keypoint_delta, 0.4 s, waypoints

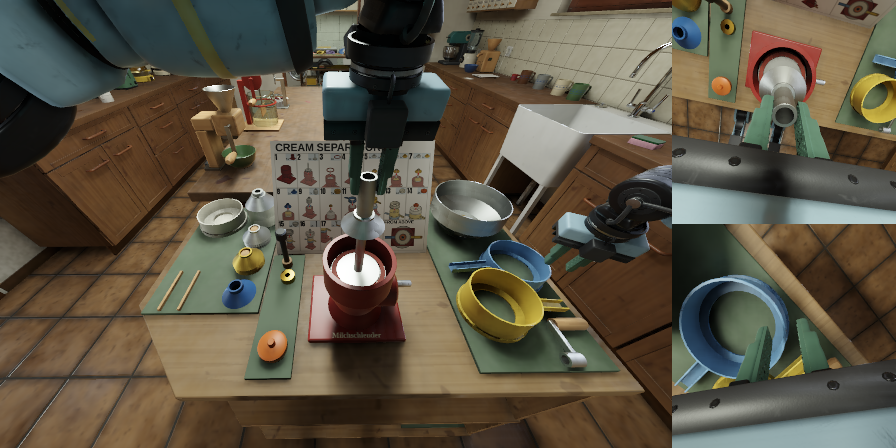R 502 397 315, 10 98 15, 86 -1 -50, 28. L 42 158 256, -1 99 13, 100 1 1, 23. Base. Head 0 42. Camera 1288, 0 67 74, 100 0 0

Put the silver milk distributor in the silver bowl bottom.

R500500500 L500562500496500500505500500 B500500500
